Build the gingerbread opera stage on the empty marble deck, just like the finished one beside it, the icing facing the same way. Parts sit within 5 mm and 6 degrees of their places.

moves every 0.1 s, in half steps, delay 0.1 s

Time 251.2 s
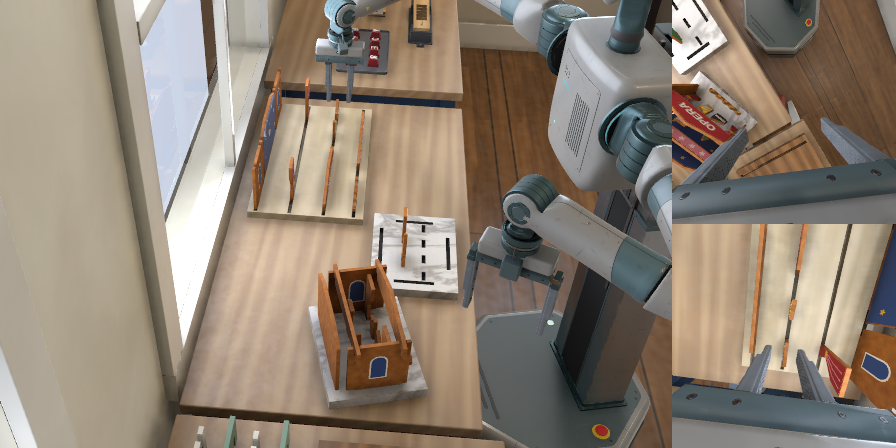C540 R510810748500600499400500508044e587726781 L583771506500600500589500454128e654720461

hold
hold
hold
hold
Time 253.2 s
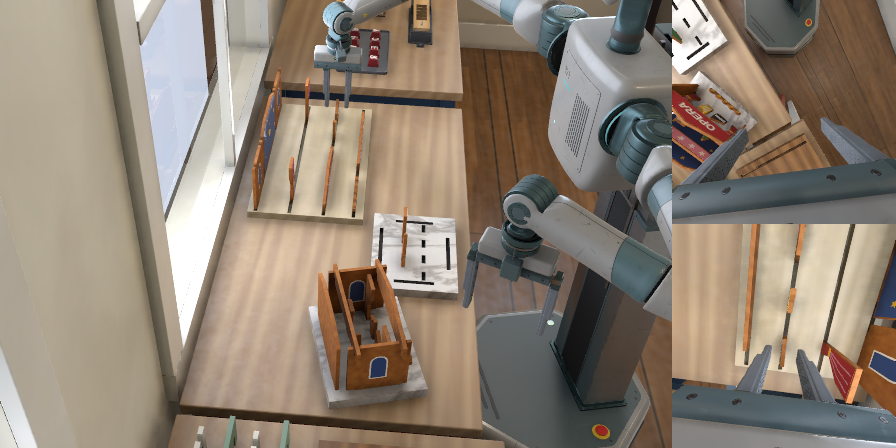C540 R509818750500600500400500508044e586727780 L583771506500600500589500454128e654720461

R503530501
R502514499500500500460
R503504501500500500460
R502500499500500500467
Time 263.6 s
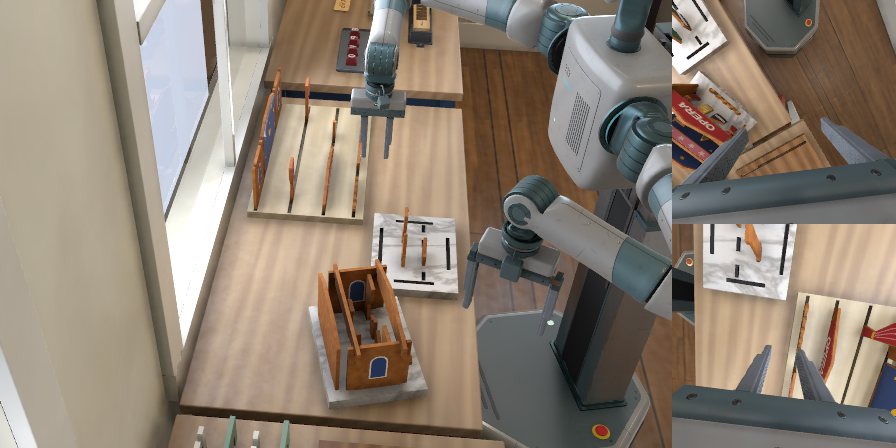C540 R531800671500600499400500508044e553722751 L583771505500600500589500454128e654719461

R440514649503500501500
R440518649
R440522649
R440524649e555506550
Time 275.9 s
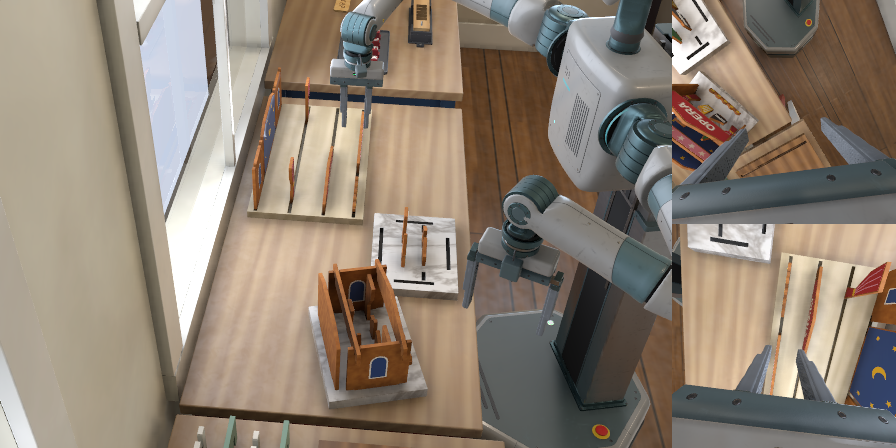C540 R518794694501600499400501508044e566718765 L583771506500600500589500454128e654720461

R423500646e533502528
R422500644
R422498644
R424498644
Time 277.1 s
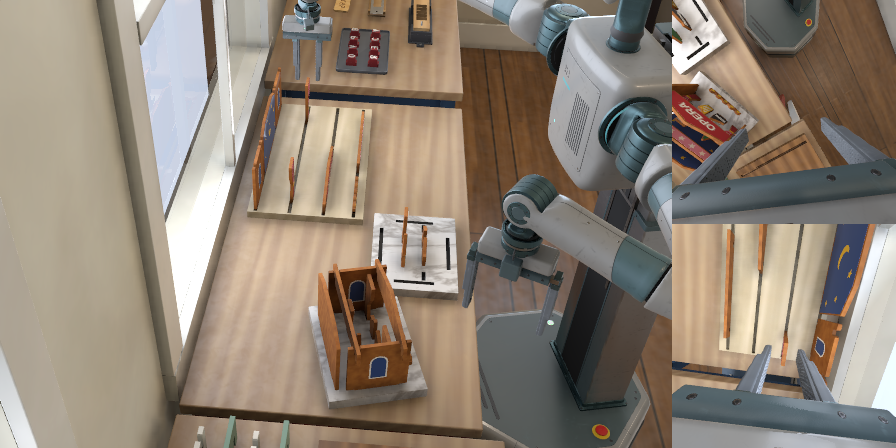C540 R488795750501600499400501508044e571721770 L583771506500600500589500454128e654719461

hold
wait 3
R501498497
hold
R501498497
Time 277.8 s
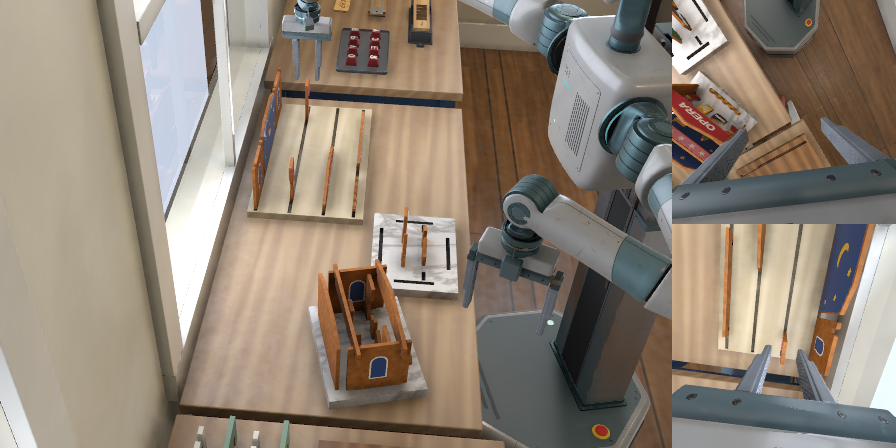C540 R488795750500600500400500508044e571721770 L583771506500600500589500454128e654719461

hold
hold
R502508499
R502522499
R502544499e496512497
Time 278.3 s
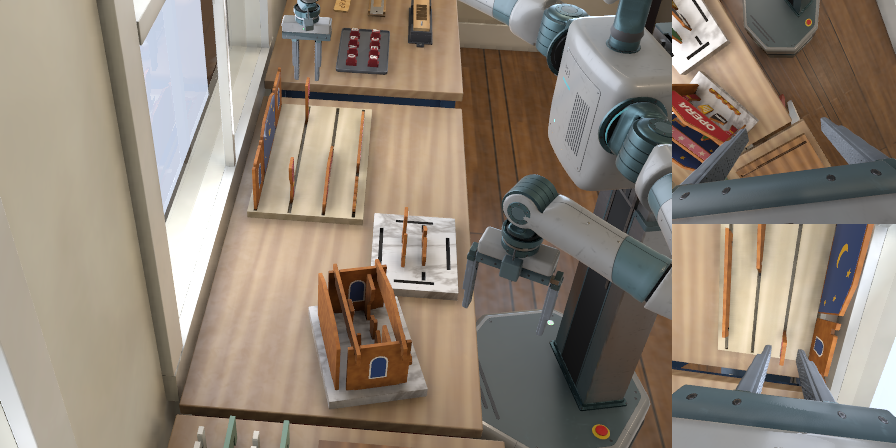C540 R488795750500600500400500508044e571721770 L583771506500600500589500454128e654719461

R503562501e492518493
R503562501
R503548501
R502528499
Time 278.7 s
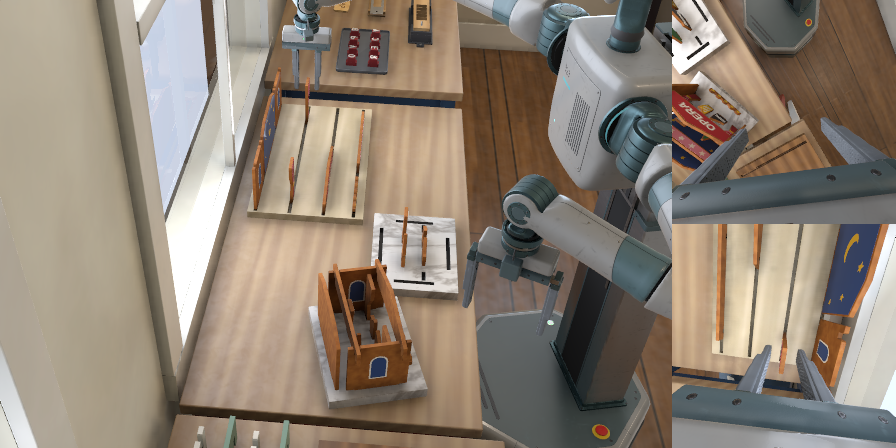C540 R488803750500600500400500508044e570723769 L583771506500600500589500454128e654719461

R504514500501500502460
R502504499501500502460
R503500501501500502470
hold
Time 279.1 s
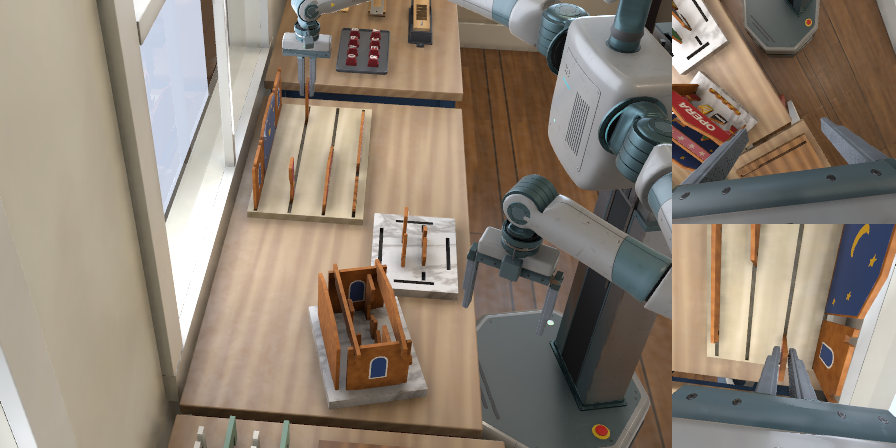C540 R488807750500600500400500508015e570725769 L583771506500600500589500454128e654719461

R503496501
R503486501
R502472499
R502446499
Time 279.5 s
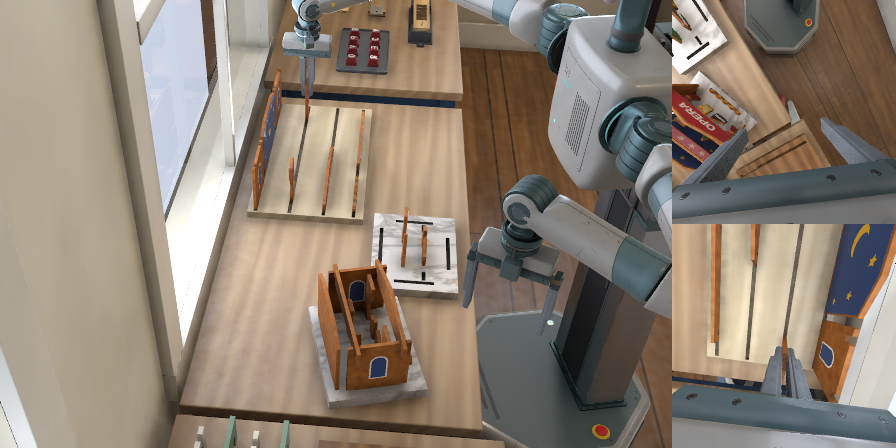C540 R488807750500600500400500508007e570724769 L583771506500600500589500454128e654719461

R503420494
R510392481
R518374461
R533378433
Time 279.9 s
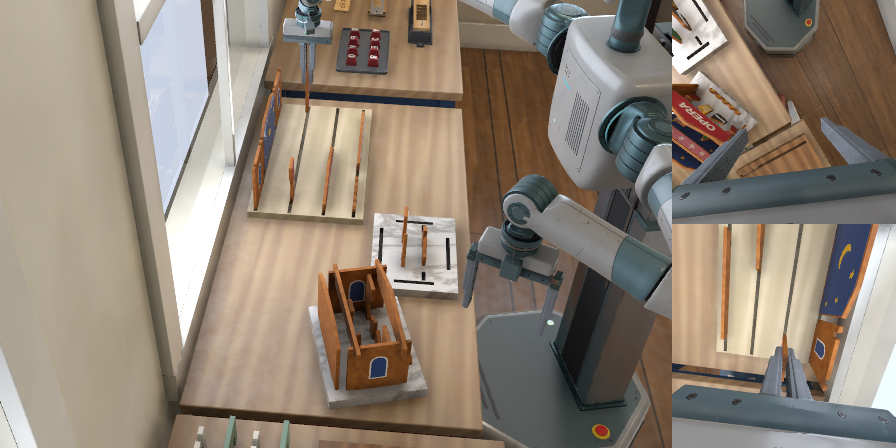C540 R488794748499600500400499508007e571721770 L583771506500600500589500454128e654719461

R544396407e501458497
R556428383e497468495
R561456367e490478489
R567478357e483486484
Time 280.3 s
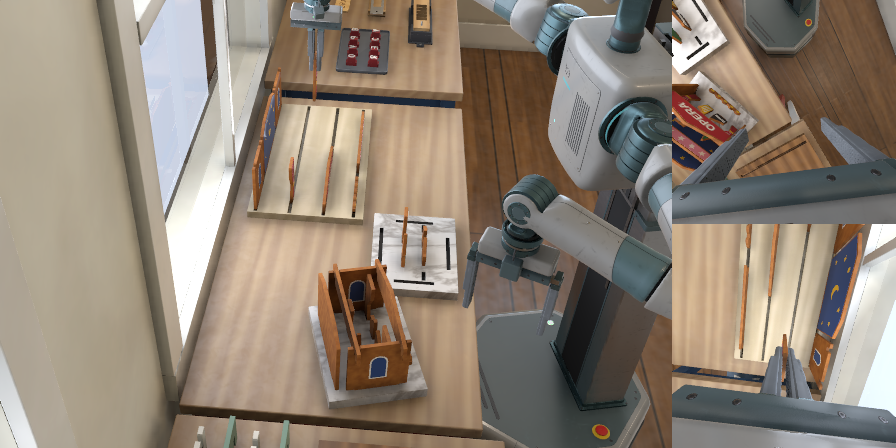C540 R495778733499600501400499508007e572714771 L583771506500600500589500454128e654719461

R568492354e475488477
R569498351
R569500351
R569500351
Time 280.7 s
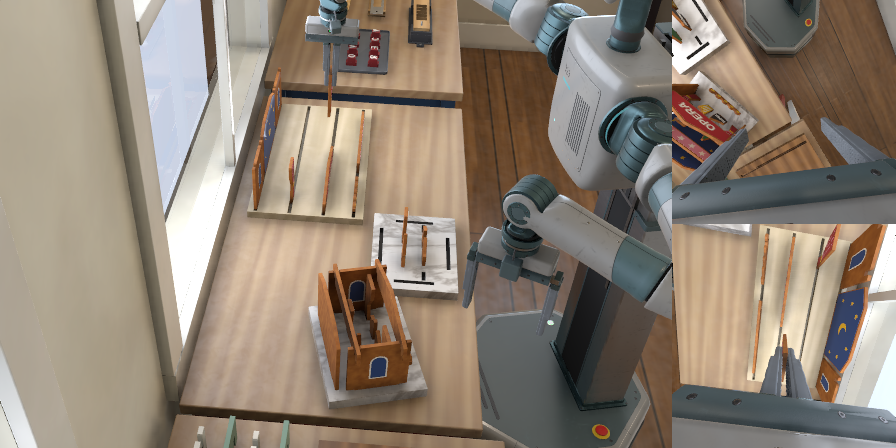C540 R505776710499600501400499508007e569712768 L583771506500600500589500454128e654719461

R569500351
R569500351e442484436
R569500351
R568500354
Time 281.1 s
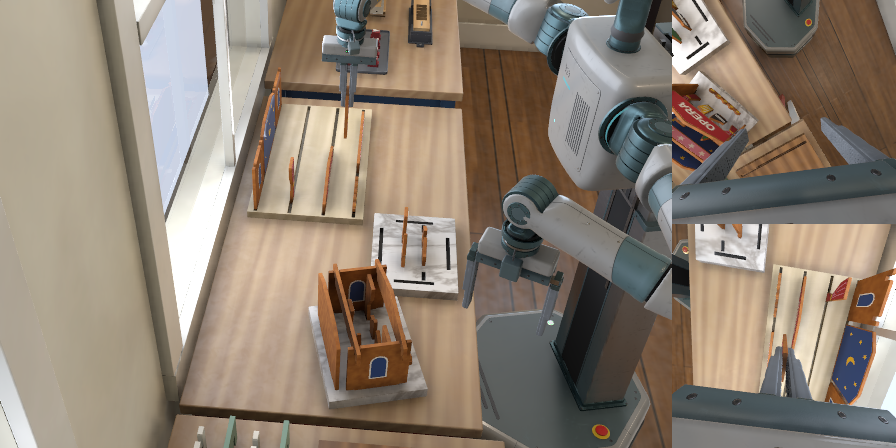C540 R516777686499600501400499508007e561710760 L583771506500600500589500454128e654719461

R568500354
R568498354
R568498354e434486390
R568498354e437480379
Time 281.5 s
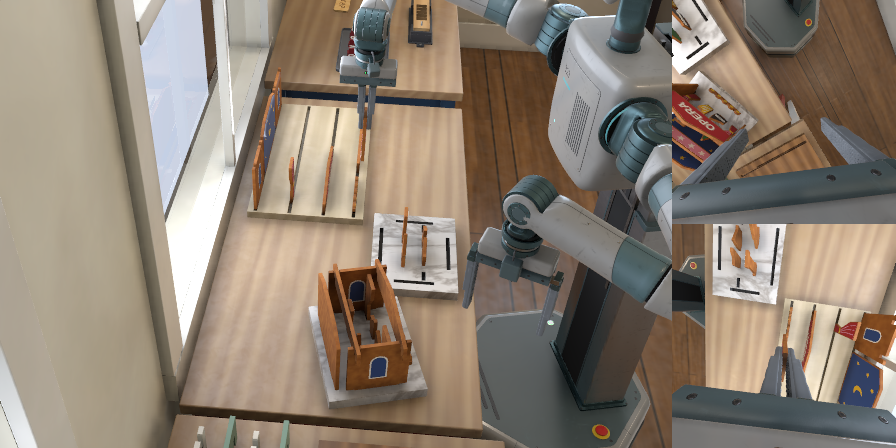C540 R526777662499600501400499508007e551708746 L583771505500600500589500454128e654719461

R568500354
R568500354
R568498354
R568498354
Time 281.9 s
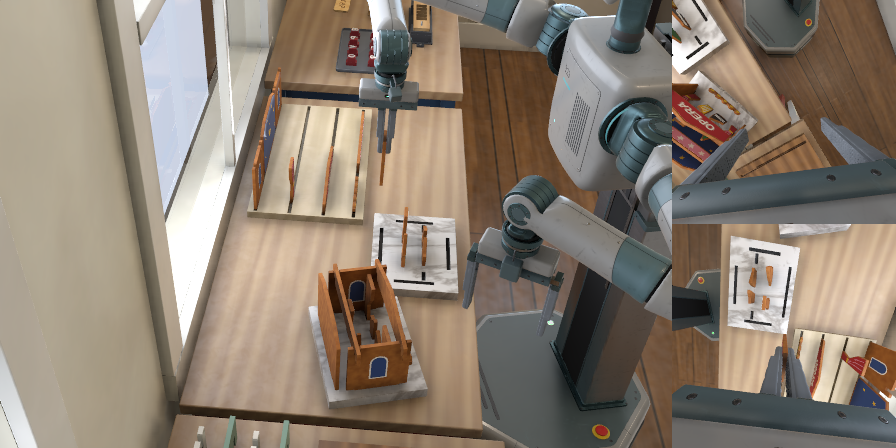C540 R536777638499600501400499508007e541705725 L583771505500600500589500454128e654719461

R569498356e469488349
R569500356e478490345
R567502357e487492345
R566514362e494502350
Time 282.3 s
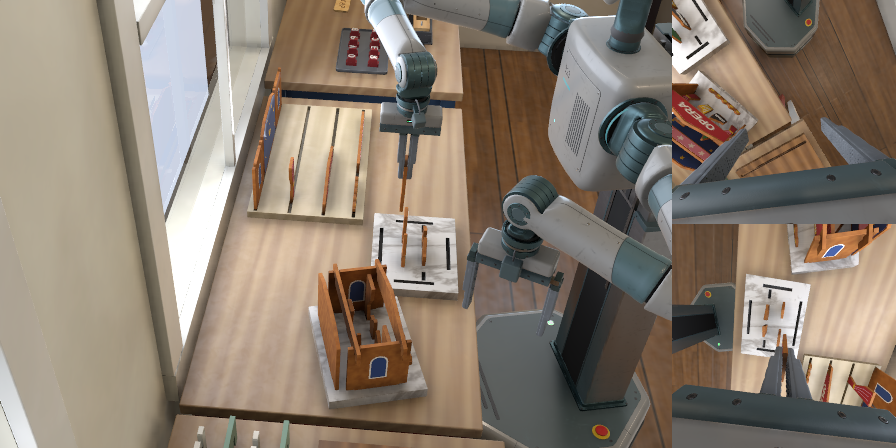C540 R547777614500600501400500508007e535703701 L583771505500600500589500454128e654719461

R561530371
R552560392
R540584416
R526600446
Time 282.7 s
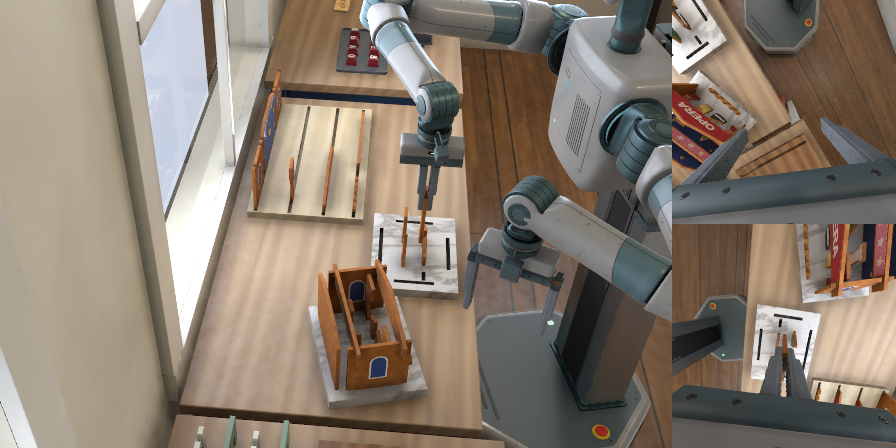C540 R556783593500600501400500508007e534704677 L583771505500600500589500454128e654719461

R516600471
R508580489
R504558498
R503532501
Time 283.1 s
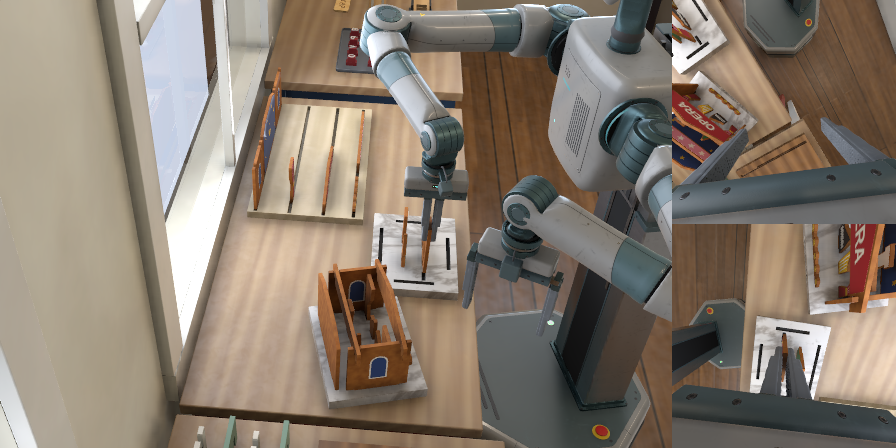C540 R559798588500600501400500508007e534714668 L583771505500600500589500454128e654719461

hold
hold
hold
hold
hold
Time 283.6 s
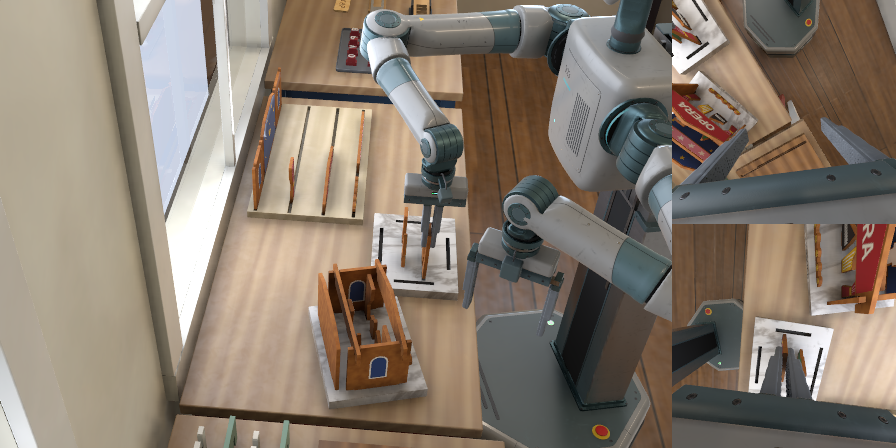C540 R559801588500600500400500508007e534717667 L583771505500600500589500454128e654719461

hold
R501496506
hold
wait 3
R502500504
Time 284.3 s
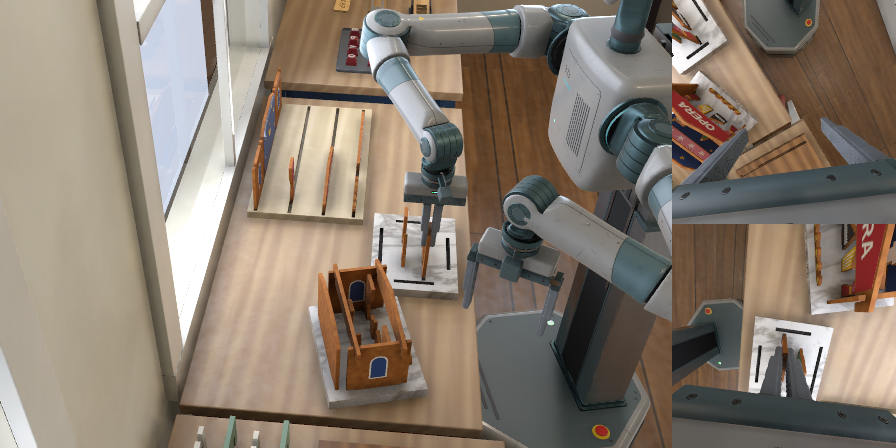C540 R559801588500600500400500508007e534717668 L583771505500600500589500454128e654719461

R503502505
R502506508497502499500
R501510506
R500512504
R501514502500500500500
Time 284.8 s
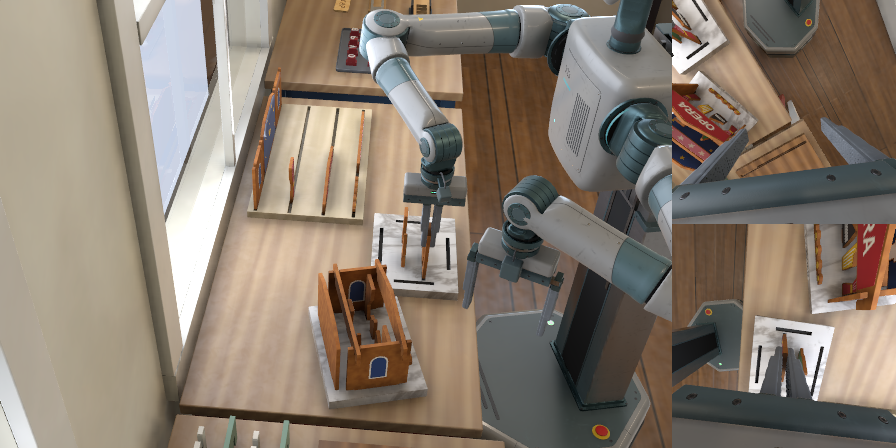C540 R559802589500600499400500508007e534718669 L583771505500600500589500454128e654719461

R501514502
R503514501
R502514504
R502514504
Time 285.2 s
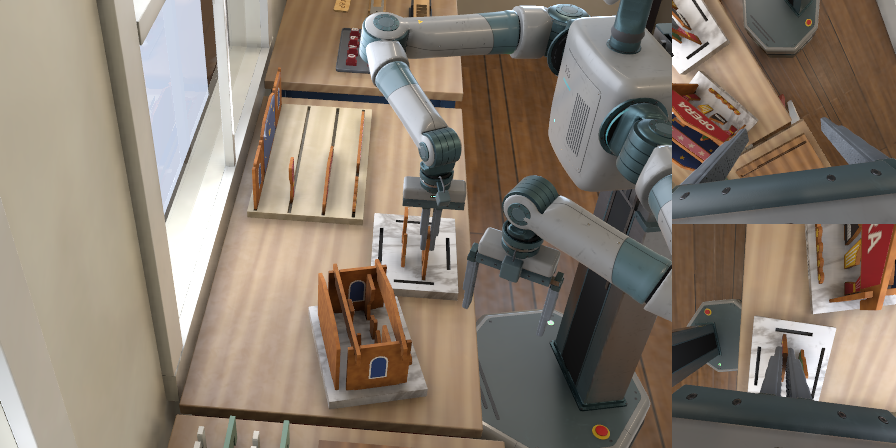C540 R559805589500600500400500508007e533720669 L583771505500600500589500454128e654719461

R502514504
R501510502
hold
hold
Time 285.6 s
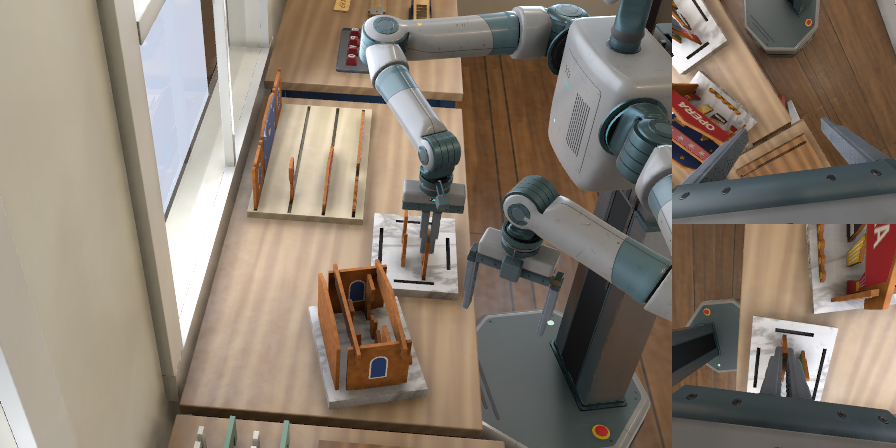C540 R559807589500600500400500509007e533721669 L583771505500600500589500454128e654719461

hold
R501498502
hold
hold
hold
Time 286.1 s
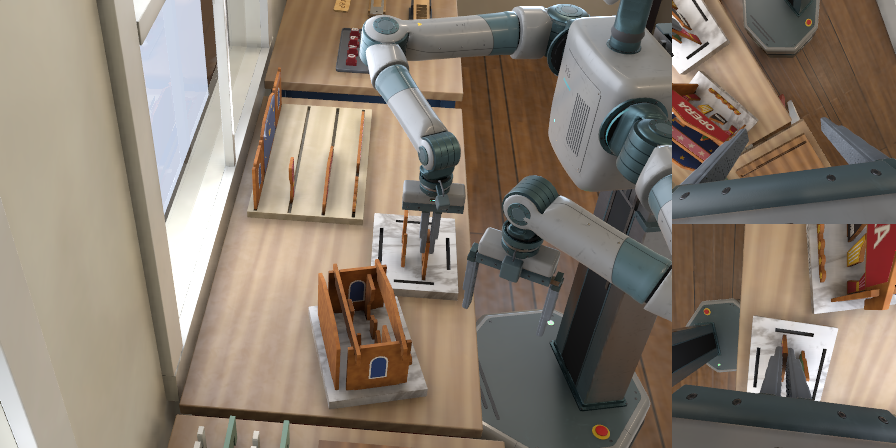C540 R559807589500600500400500508007e533721668 L583771505500600500589500454128e654719461

hold
R501498502500500500510
R501498502500500500509
hold
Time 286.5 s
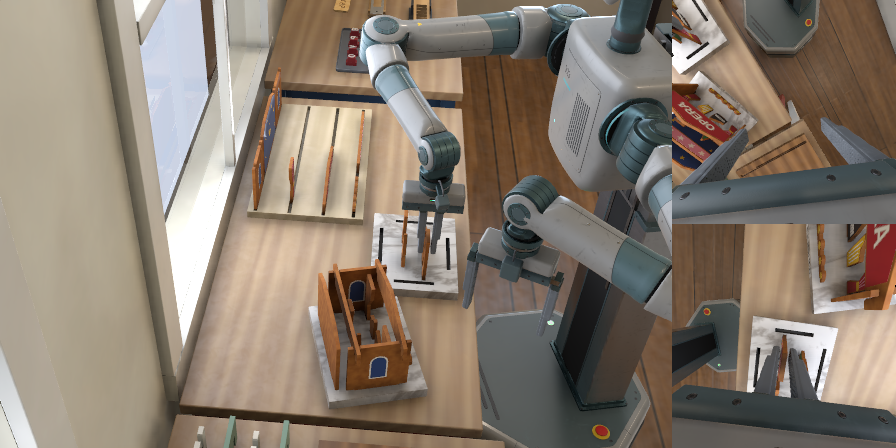C540 R559807589500600500400500508017e533721668 L583771505500600500589500454128e654719461

hold
R504494503
R504484503
R503464501498500501528
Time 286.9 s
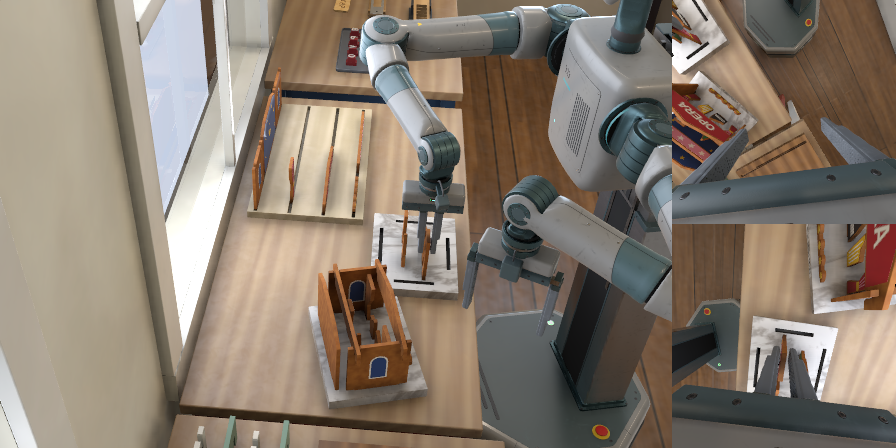C540 R559807589500600500400500508016e533721668 L583771505500600500589500454128e654719461

R501440502
R502428504
R500432504
R492450511
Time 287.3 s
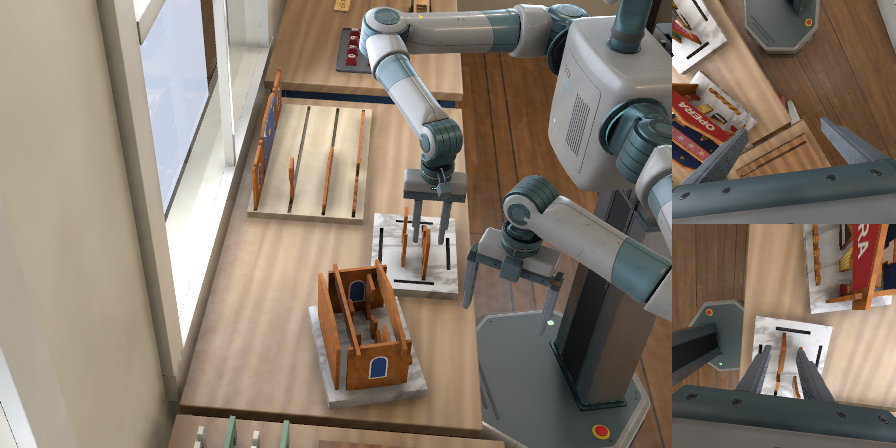C540 R559798589500600499400500508044e533717669 L583771505500600500589500454128e654719461

R478472523
R457486543
R432496565
R411498585
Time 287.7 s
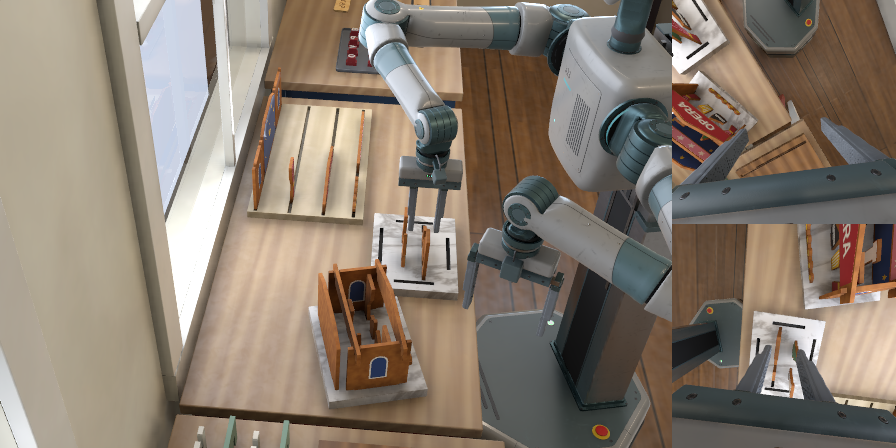C540 R554793593500600499400500508044e533713673 L583771505500600500589500454128e654719461

R393500598
R385498608
R379498610e505498610
R380498612
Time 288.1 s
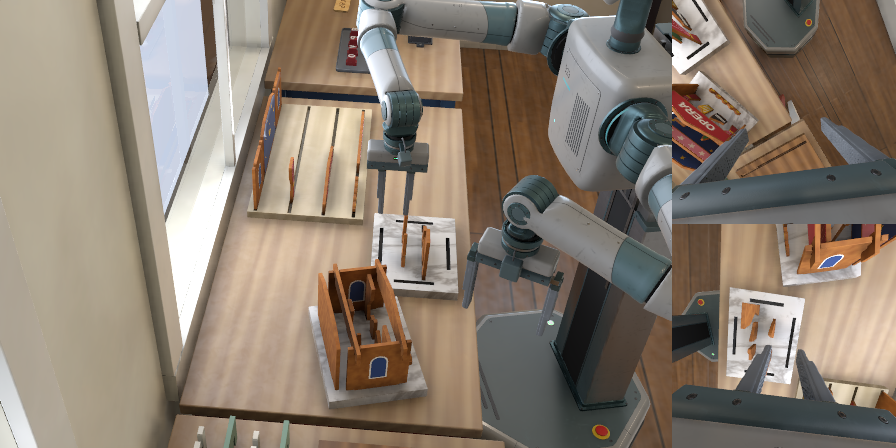C540 R537793608500600499400500508044e532714690 L583771505500600500589500454128e654719461

R379498610501500502500
R380498612
R378498613
R378498613
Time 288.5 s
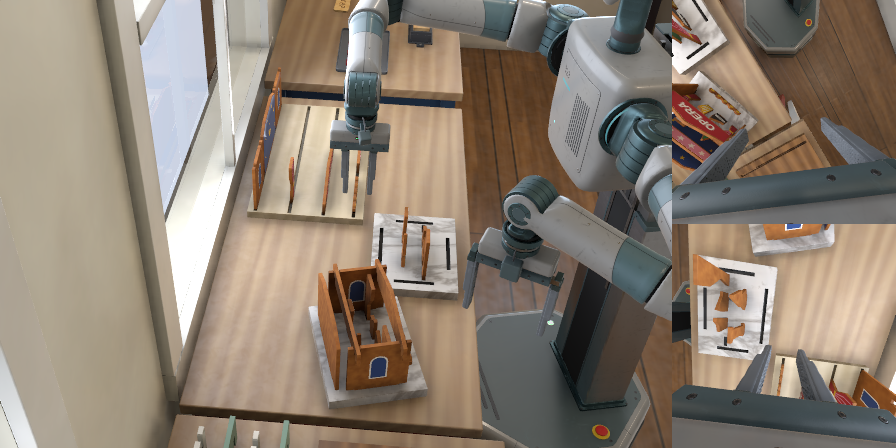C540 R518793626500600499400500508044e534714707 L583771505500600500589500454128e654719461

R378498613
R380498612
R382498611
R393500601
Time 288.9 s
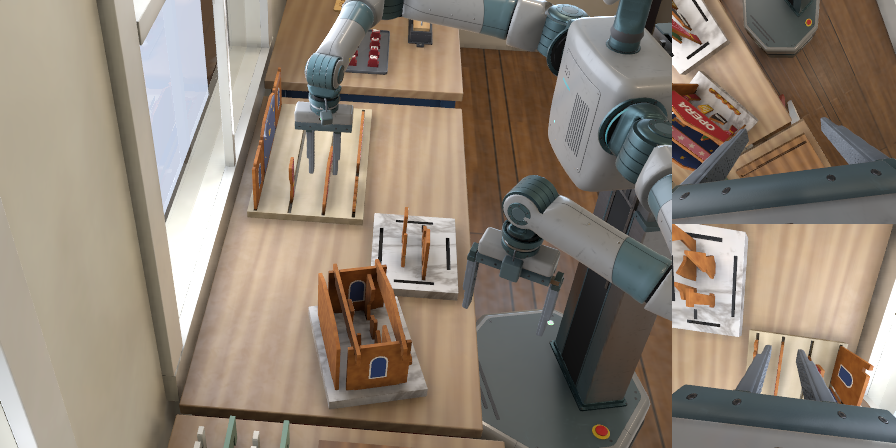C540 R500793641501600499400501508044e537716718 L583771505500600500589500454128e654719461

R406504587
R429506567
R453506545
R475504526
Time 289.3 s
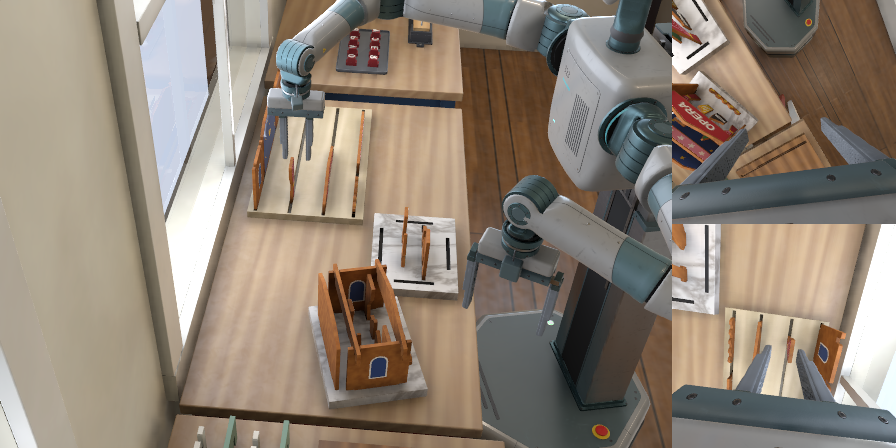C540 R483794657501600499400501508044e538717722 L583771505500600500589500454128e654719461

hold
R497500506
hold
hold
hold
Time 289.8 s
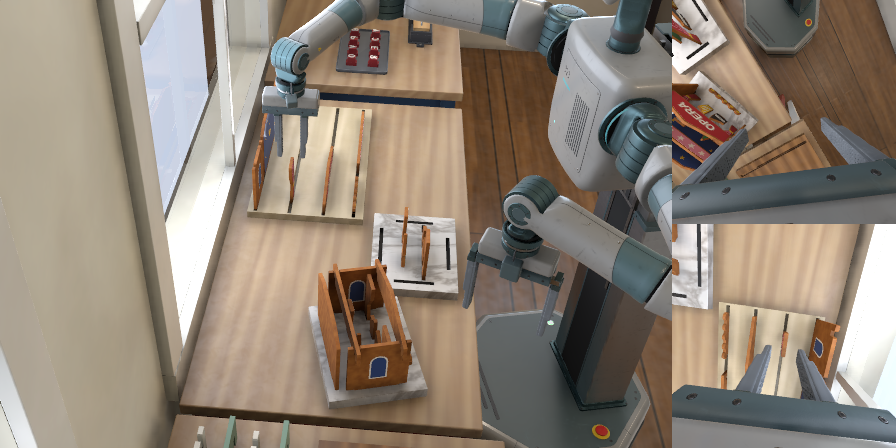C540 R481795659500600500400500508044e538718723 L583771505500600500589500454128e654719461

hold
hold
R503498501
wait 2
R503510501
R503522501e494508489
R503546501
R503560501
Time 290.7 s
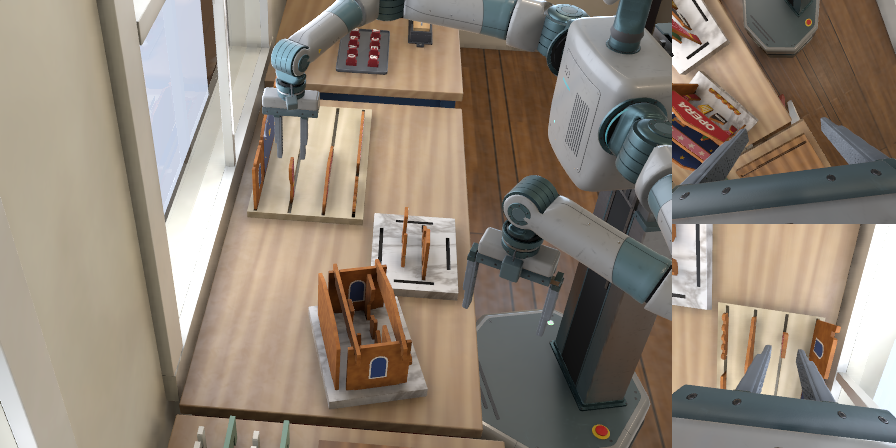C540 R481796659500600500400500508044e538719722 L583771505500600500589500454128e654719461

R504564503
R501550502
R501530502
R501514502500500500460
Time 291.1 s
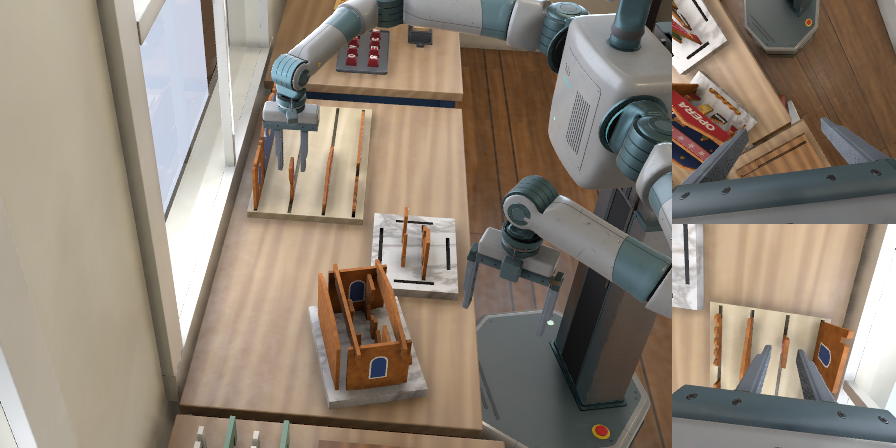C540 R481804659500600500400500508044e538723721 L583771505500600500589500454128e654718461

R503504501500500500460
R502498504500500500467
hold
hold
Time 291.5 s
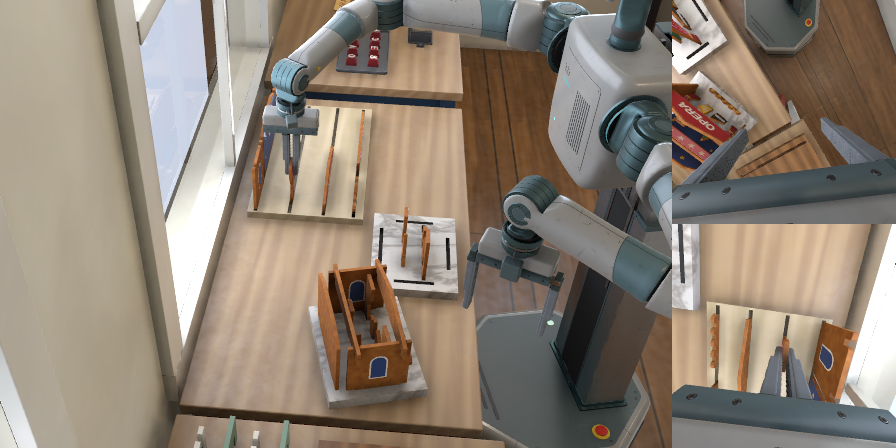C540 R481807659500600500400500508008e537724721 L583771505500600500589500454128e654718461

R501488502
R503474501
R503448501
R505424502
R512408498
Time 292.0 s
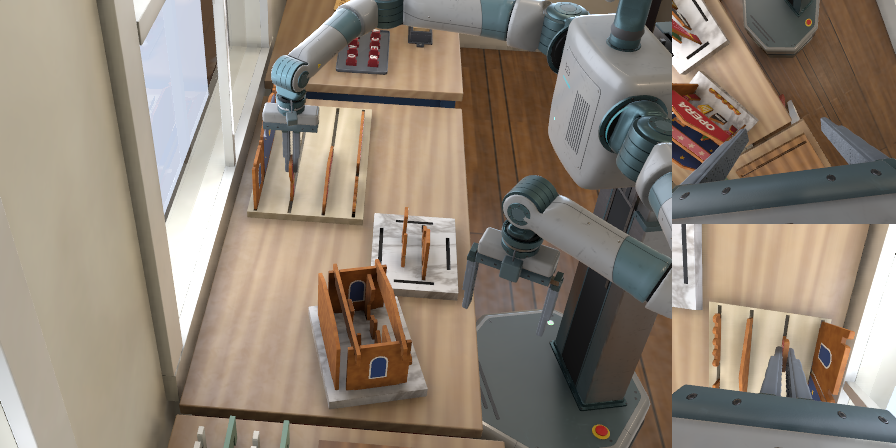C540 R481804659500600500400500508007e538722721 L583771505500600500589500454128e654718461

R529406494
R553422484
R577442475
R606466465e509474518
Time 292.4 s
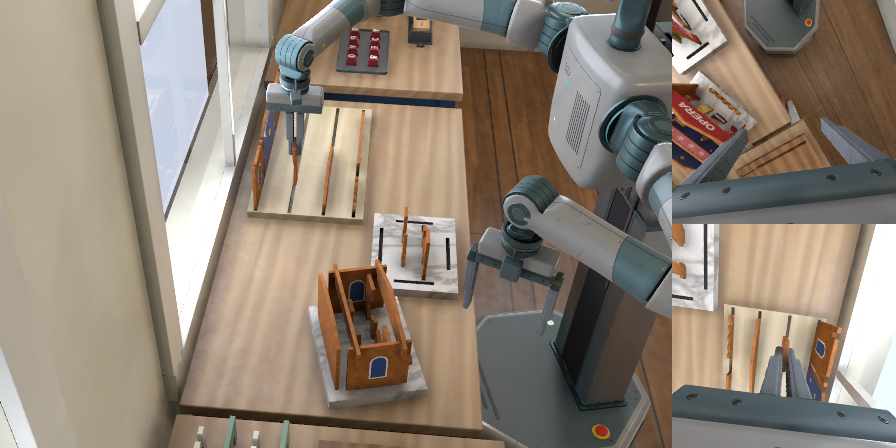C540 R483792658500600500400500508007e539715724 L583771505500600500589500454128e654718461

R626482457e509480518
R641494451e506486512
R649498449e503486501
R651500448
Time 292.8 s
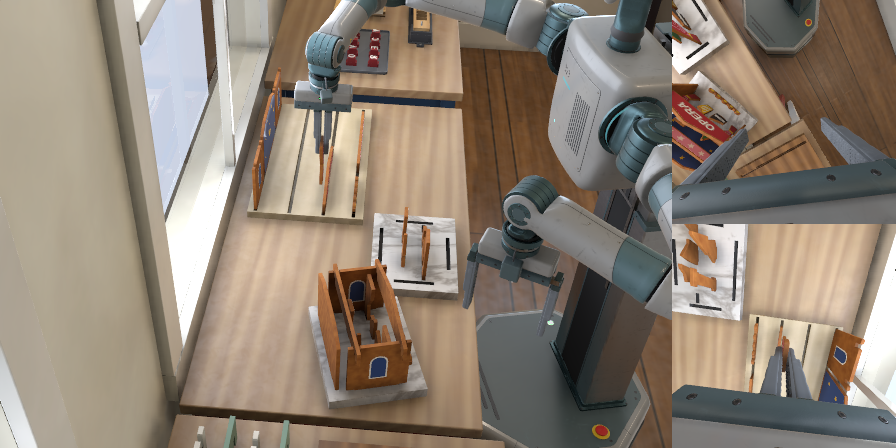C540 R502786651499600500400499508007e540711727 L583771505500600500589500454128e654719461

R652500450
R651500448
R651500448
R651502448
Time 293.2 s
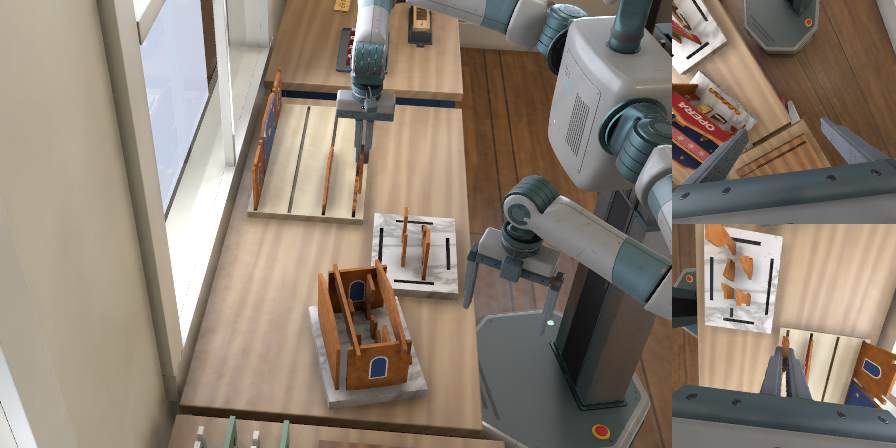C540 R526786642499600500400499508007e540709726 L583771505500600500589500454128e654719461

R648504450e481490438
R636518454
R619536460
R593560470
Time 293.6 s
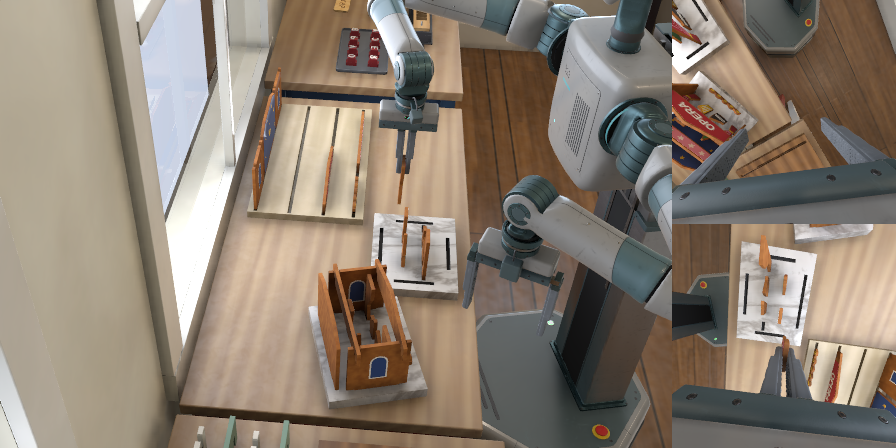C540 R549787634499600500400499508007e537707717 L583771505500600500589500454128e654719461

R566574479
R539568489
R520550494
R509528500
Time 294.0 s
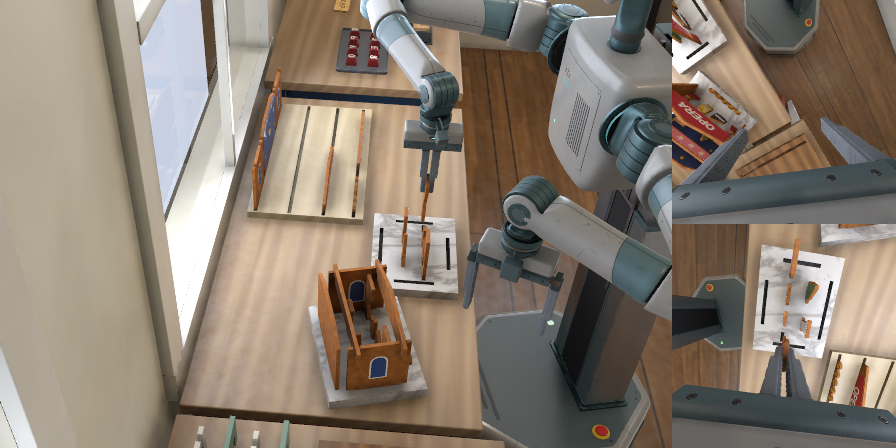C540 R561796629500600500400500508007e534715708 L583771505500600500589500454128e654719461

hold
hold
hold
hold
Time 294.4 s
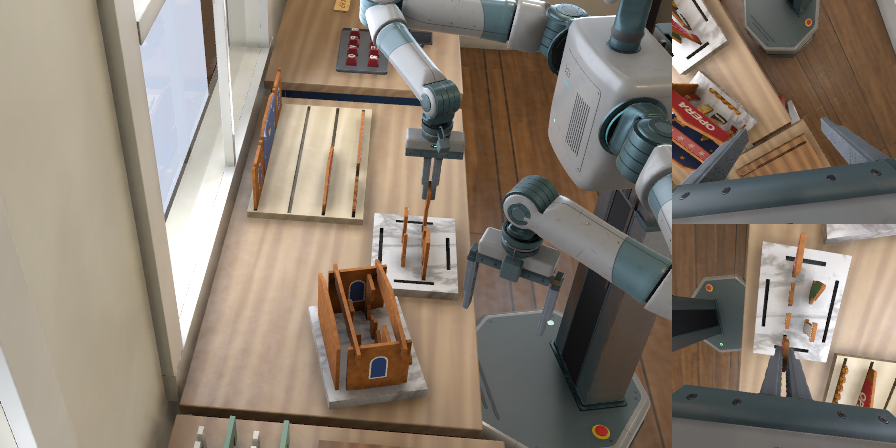C540 R562801629500600500400500508007e534717707 L583771505500600500589500454128e654719461

R501500502
R500504500501498502500
R500508500
R500512500
R501514502500500500500
R501514502
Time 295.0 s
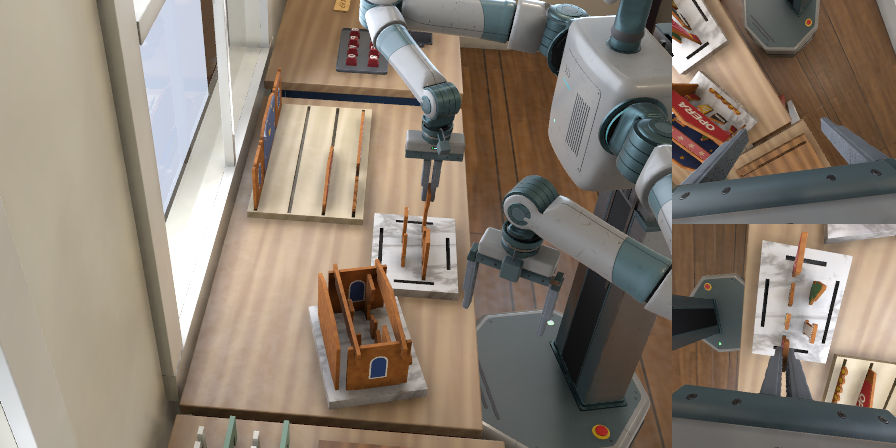C540 R562802629499600500400499508007e534718706 L583771505500600500589500454128e654719461

R502514504
R501514502
R501514502
R501514502
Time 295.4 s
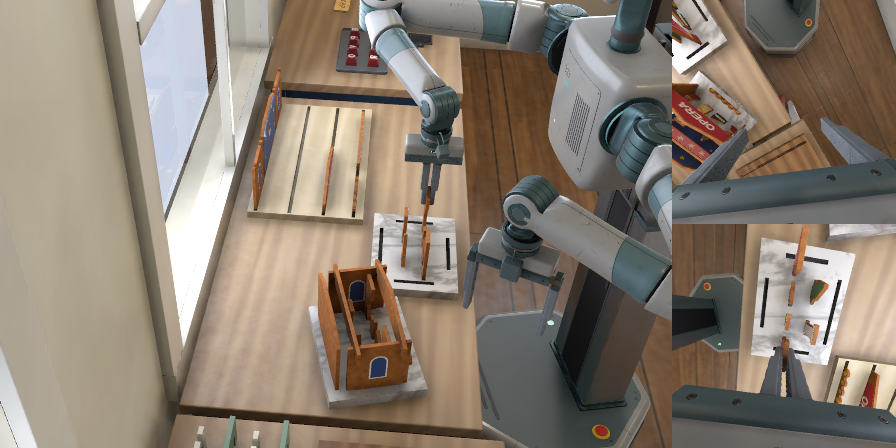C540 R562805629500600500400500508007e534720707 L583771505500600500589500454128e654719461

R502512504
R502508504
hold
hold
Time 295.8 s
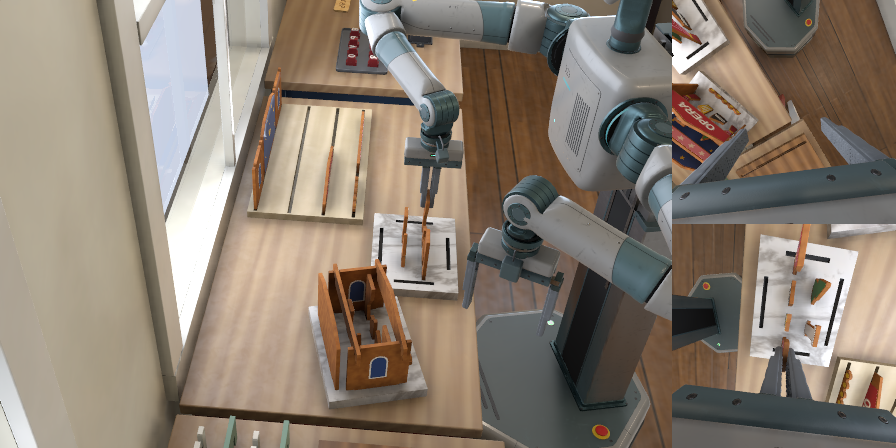C540 R562807629500600500400500508007e534722706 L583771505500600500589500454128e654719461

R501502502500500500510
R501502502500500500509
hold
hold
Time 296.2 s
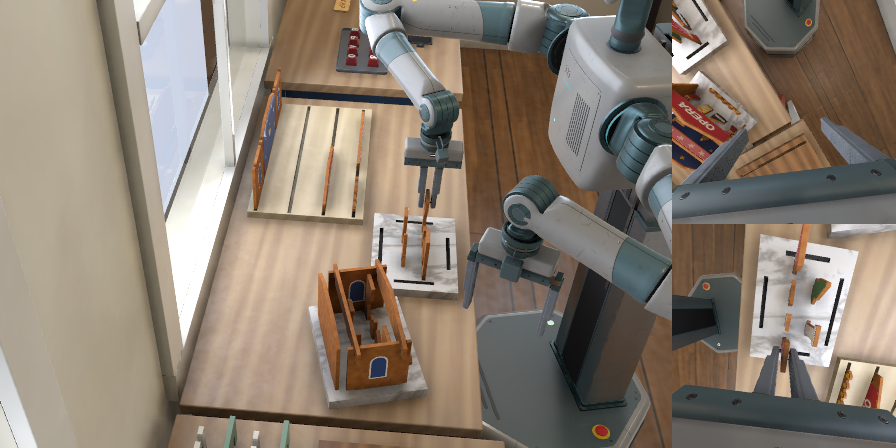C540 R562807629500600500400500508016e534722707 L583771505500600500589500454128e654719461

R503496501
R503488501
R501476502500500500528e500476500
R501454502
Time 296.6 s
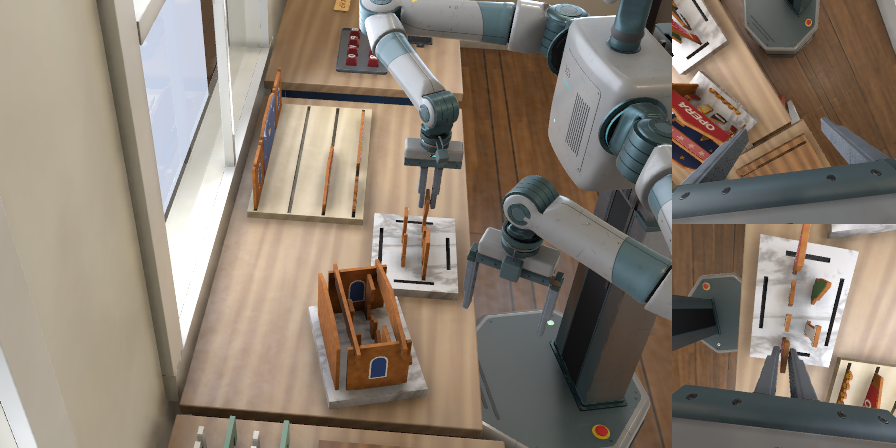C540 R562807629500600500400500508016e534722706 L583771505500600500589500454128e654719461

R502438504
R504432503
R502438504
R495456507
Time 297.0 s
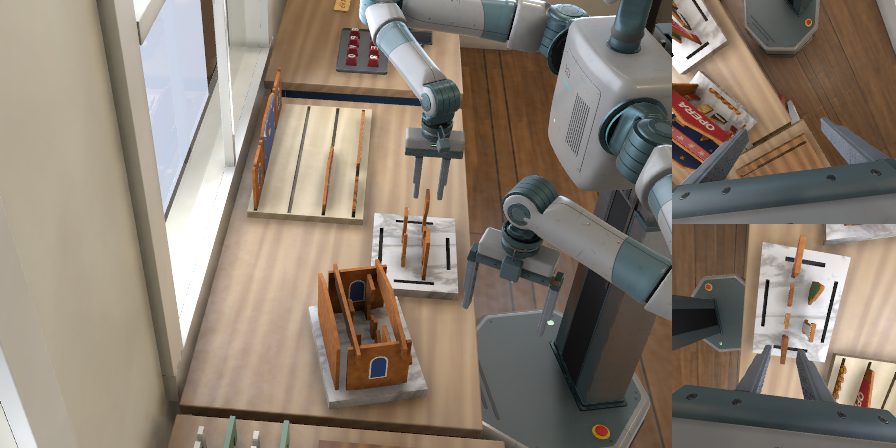C540 R562799629500600500400500508044e534715707 L583771505500600500589500454128e654719461

R484474517
R465488532
R447496546
R425502564
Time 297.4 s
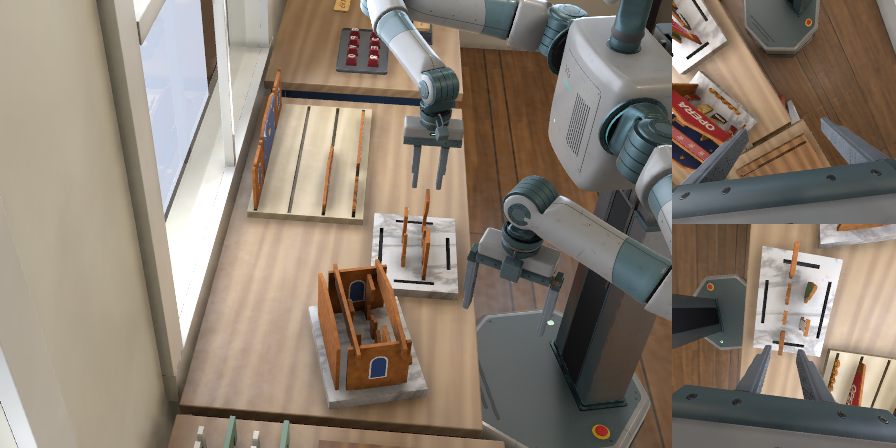C540 R560793630500600500400500508044e535712710 L583771505500600500589500454128e654719461

R409512577e528510592
R396530586e531520594
R391550589e532530587
R392578590e531546581
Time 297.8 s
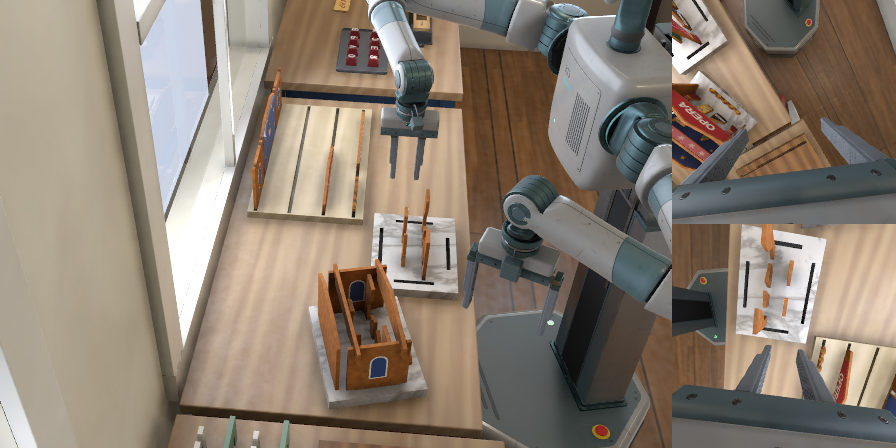C540 R548794639500600500400500508044e539713725 L583771505500600500589500454128e654719461

R396594586
R407598578
R423590565
R445568547
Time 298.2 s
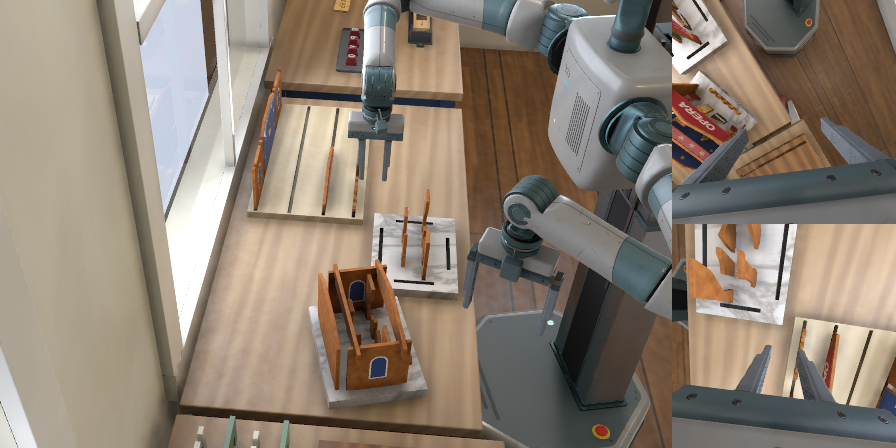C540 R529808655501600500400501508044e544721736 L583771505500600500589500454128e654719461

R465546532
R481524516
hold
hold
